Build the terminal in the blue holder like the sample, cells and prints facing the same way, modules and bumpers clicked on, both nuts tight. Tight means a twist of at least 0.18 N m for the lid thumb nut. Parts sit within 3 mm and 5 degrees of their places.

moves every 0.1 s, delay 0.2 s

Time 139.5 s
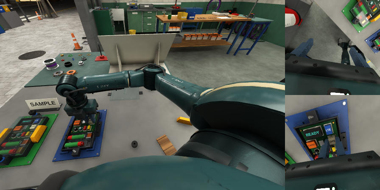C544 R439614320501600500599499510019e513561337 L359565248500600500581500558110e386507178 E463544

R500501501
hold
R499501500
R500501499
hold
R501501499
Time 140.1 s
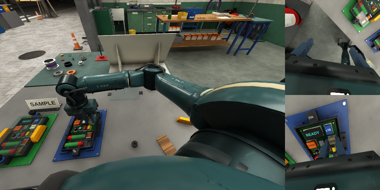C544 R439614320501600500599499510019e513561337 L359565248500600500581500558110e386507178 E463544

R502502500
R501503501
R499503501
R499502500
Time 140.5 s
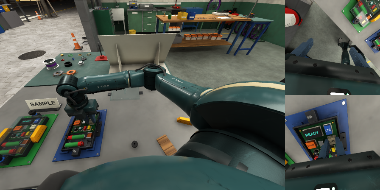C544 R440615320501600500599499510019e513561337 L359565248500600500581500558110e386507178 E463544

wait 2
R500504500
R500506500
R500510500
R500514500
R500516500
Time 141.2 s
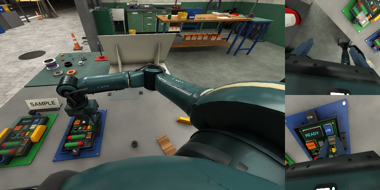C544 R440615320501600500599499510019e513562337 L359565248500600500581500558110e386507178 E463544

R500517500
hold
hold
R500510500
R500504500500500500500
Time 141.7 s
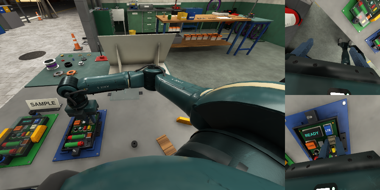C544 R439615321501600500599499510019e512562337 L359565248500600500581500558110e385507179 E463544

R500502500
R500500500500500500510
R500500500500500500505
hold
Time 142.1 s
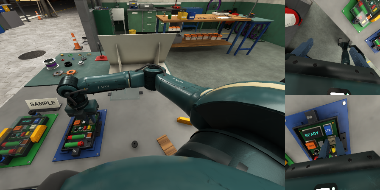C544 R440615320501600500599499510019e513562337 L359565248500600500581500558110e386507178 E463544

hold
hold
hold
hold
hold
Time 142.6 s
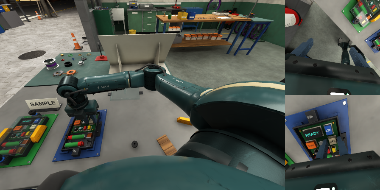C544 R440615320501600500599499510028e513562337 L359565248500600500581500558110e386507178 E463544

hold
hold
R500490500
R502481501
R516475507500502500500
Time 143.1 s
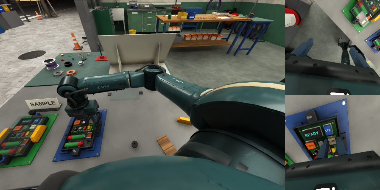C544 R440615320501600500599499510024e513562337 L359565248500600500581500558110e386507178 E463544

R532476514500504500500
R548484519500506500500
R557494521500506500505
R561500520500506500500
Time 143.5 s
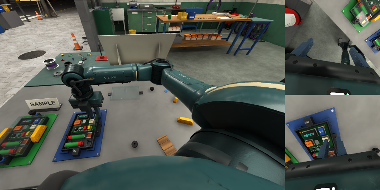C544 R449605324501600501600499506024e520558341 L359565248500600500581500558110e386507178 E463544

R562501518500507500500e565495505
R563501515500507499500
R564500512500507499500
R564500509500507500500
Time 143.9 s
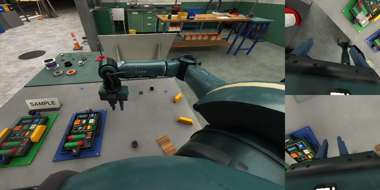C544 R475604332500600501600500496029e546556345 L359565248500600500581500558110e386507178 E463544

R565500507499507500500
R565500504499507499500
R565500501500507499500
R565501498500507500500
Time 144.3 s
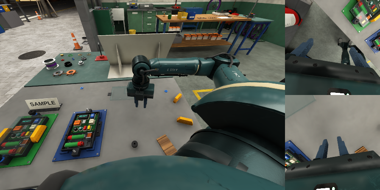C544 R503604336500600500599500486029e575553339 L359565248500600500581500558110e386507178 E463544

R564500496500507500500
R564500493500506499500
R564500490500506499500
R565500487500507499500e536468432
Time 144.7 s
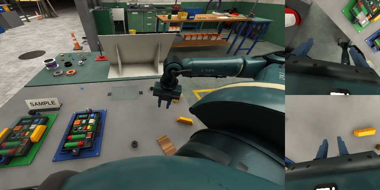C544 R530604334500600500597500476029e601543321 L359565248500600500581500558110e386507178 E463544

R563499485500507499500e528471429
R556499485500506500500e518476434
R547500486500505500500
R534500489500504500500
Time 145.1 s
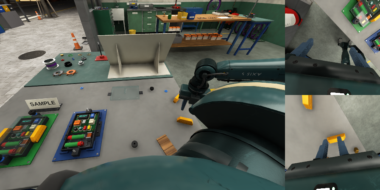C544 R557604328500600500594500466029e617529292 L359565248500600500581500558110e386507178 E463544

R521500493
R509500497500501499500
hold
R500500500
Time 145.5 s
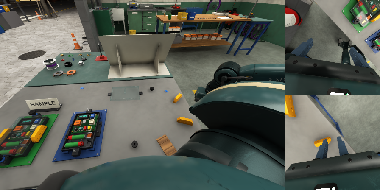C544 R570604324499600500593501462029e619523274 L359565248500600500581500558110e386507178 E463544

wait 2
B500505495
B499512487
B498520478
B497526472
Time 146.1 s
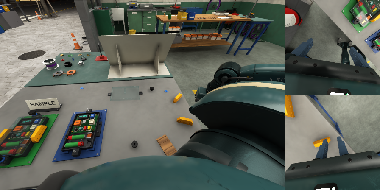C544 R570605324500600500592500462029e619523273 L359565248500600500581500558110e385507178 E463544

B497530467
B497531466
B498529467
B498525472
